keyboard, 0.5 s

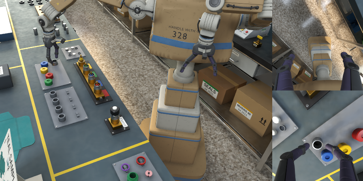R -447 790 1257, 0 100 0, -21 0 -98, 45, tips 0 -31 146, 0 30 147. L 305 635 940, 0 100 0, -99 0 15, 126, tips 0 75 146, 0 -74 147. Base. Camera 828, 2 63 78, 100 -4 0

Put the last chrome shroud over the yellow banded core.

R> f14
